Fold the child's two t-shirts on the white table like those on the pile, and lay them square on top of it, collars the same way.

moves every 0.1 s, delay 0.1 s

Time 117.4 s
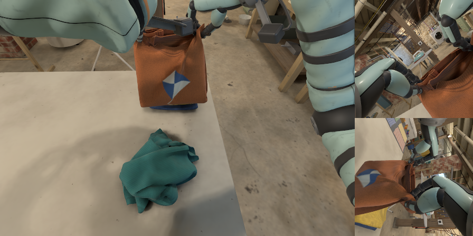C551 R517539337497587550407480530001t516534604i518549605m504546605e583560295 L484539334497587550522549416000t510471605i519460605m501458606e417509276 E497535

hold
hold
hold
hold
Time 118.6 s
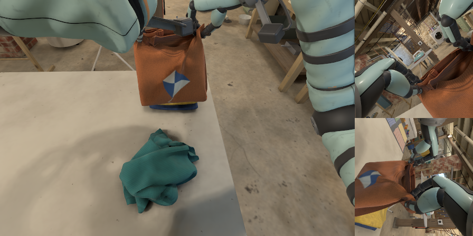C551 R517539337497587550407480530001t516534604i518549605m504546605e583560295 L484539334497587550522549416000t510471605i519460605m501458606e417509276 E497535

hold
hold
hold
hold
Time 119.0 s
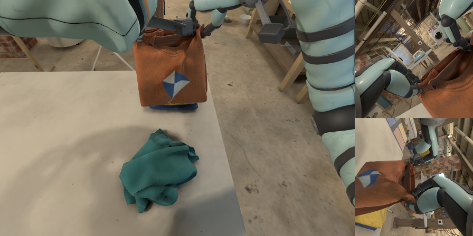C551 R517539337497587550407480530001t516534604i518549605m504546605e583560295 L485539334497587550522549416000t510471605i519460605m501458606e417509276 E497535

hold
hold
hold
hold
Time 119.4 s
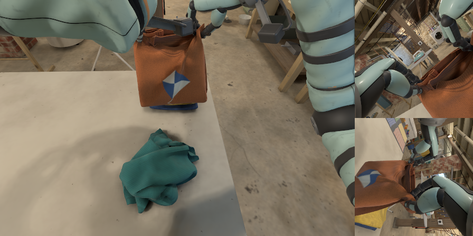C551 R517539337497587550407480530001t516534604i518549605m504546605e583560295 L485539334497587550522549416000t510471605i519460605m501458606e417509276 E497535

hold
hold
R500503504 L500503504
R500508509499500500500 L501508510499500500500
R500511513 L501511514
